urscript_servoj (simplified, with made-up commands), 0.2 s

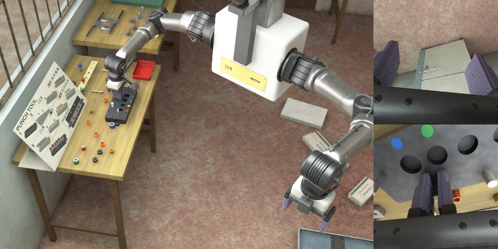R joints -44 57 28 115 -121 81 -101, 247 -543 41, 1 -1 -100, 94 33 0, 10. L joints 123 53 -119 63 108 -98 6, 577 510 435, 0 0 -100, 0 100 0, 94. Torso joints 366. Base. Camera 1327 686 1428, -57 -44 -70, -62 78 2
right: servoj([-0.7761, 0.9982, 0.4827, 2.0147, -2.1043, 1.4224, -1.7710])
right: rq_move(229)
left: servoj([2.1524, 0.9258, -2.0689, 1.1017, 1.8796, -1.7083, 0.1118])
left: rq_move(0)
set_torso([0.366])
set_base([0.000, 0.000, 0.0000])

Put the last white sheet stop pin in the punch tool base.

right: servoj([-0.7596, 0.9945, 0.4434, 1.9891, -2.1128, 1.3967, -1.7766])
right: rq_move(254)
left: servoj([2.1544, 0.9224, -2.0686, 1.0926, 1.8792, -1.7127, 0.1061])
set_torso([0.365])
set_base([0.000, 0.000, 0.0003])
